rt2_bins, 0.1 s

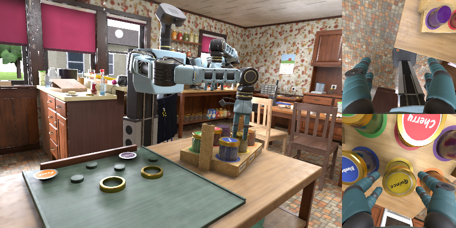R 571 -172 112, 0 0 -100, -29 96 0, 76, tips 19 -46 131, 19 46 131, -19 46 131, -19 -46 131. L 320 103 259, 0 0 -100, 0 -100 0, 112, tips 19 66 131, 19 -66 131, -19 -66 131, -19 66 131. Base. Camera 835 -1031 340, -56 81 -19, 81 58 5

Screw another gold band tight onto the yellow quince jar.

0 128 128 128 128 128 169 82 128 128 128 128 128 128 128 128 128 128 128 129 128 128 128 128 128 128 0 128 128 128 128 128 128 128 128 128 128 128 128 128 128 128
